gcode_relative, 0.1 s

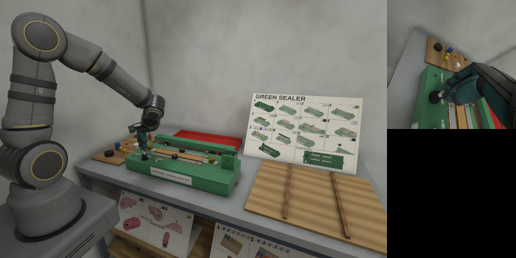R 407 -6 111, 0 6 -100, 52 85 5, 2, tips 13 30 105, 21 45 106, 5 44 105. Base. Camera -125 -499 437, 84 43 -34, 44 -90 -3

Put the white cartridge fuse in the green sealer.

G91 G1 X0.0 Y-0.1 Z-3.7 A0.0 B0.0 C0.0 S0.0
